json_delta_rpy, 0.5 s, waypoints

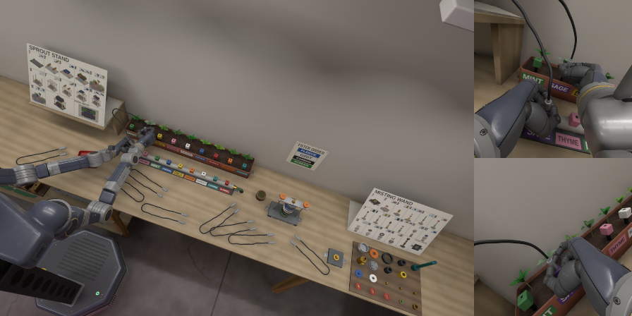R 750 -157 114, 75 57 -34, 64 -76 14, 1, tips 22 35 105, 20 57 108, 7 45 63, -10 43 56, -22 42 51. L 640 -152 53, 36 -75 -56, -91 -42 -3, 0, tips 21 -41 104, 19 -51 106, 7 -45 63, -10 -43 56, -22 -41 51. Base. Camera -73 -760 1471, 53 4 -85, 30 -94 15

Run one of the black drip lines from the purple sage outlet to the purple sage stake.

{"right": {"position": {"x": -2.9, "y": -1.4, "z": -15.8}, "rotation": {"roll": -0.2, "pitch": 1.3, "yaw": -0.2}, "thumb": {"thumb_x": -2.8, "thumb_y": 14.4, "thumb_z": -7.6}, "index": {"index_x": 1.9, "index_y": -16.2, "index_z": -9.9}, "middle": {"middle_x": 0.0, "middle_y": -0.5, "middle_z": 0.4}, "ring": {"ring_x": -0.2, "ring_y": -0.5, "ring_z": 0.4}, "little": {"little_x": 0.4, "little_y": 0.0, "little_z": -0.1}}, "left": {"position": {"x": 0.0, "y": 0.0, "z": -2.0}, "rotation": {"roll": 0.0, "pitch": 0.1, "yaw": 0.0}, "grip": 0.01, "thumb": {"thumb_x": -2.9, "thumb_y": -0.3, "thumb_z": 0.3}, "index": {"index_x": 0.2, "index_y": 0.0, "index_z": -1.8}, "middle": {"middle_x": 0.0, "middle_y": 1.0, "middle_z": 5.0}, "ring": {"ring_x": 0.0, "ring_y": 0.0, "ring_z": 3.0}, "little": {"little_x": 1.0, "little_y": 1.0, "little_z": 3.0}}, "base": {"forward": -0.2, "left": -0.5, "turn_left": 0.0}}
